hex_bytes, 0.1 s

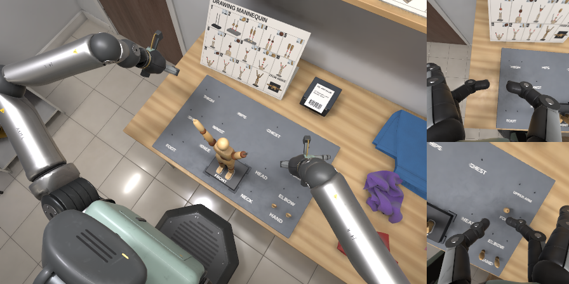R 214 903 223, 4 94 34, 100 -2 -4, 29, tips 0 -24 145, 23 102 129, 0 22 147, -23 103 129. L -228 785 564, 28 87 41, 83 0 -56, 26, tips 0 23 129, 23 -100 132, 0 -21 131, -23 -103 129. Base. Camera 1049, -8 94 32, 100 9 0

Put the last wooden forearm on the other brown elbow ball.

7B78628B680B807829C578008008008008008008008008008008008008018047FF800800800CA0800800800800800800800800800800800800800800800
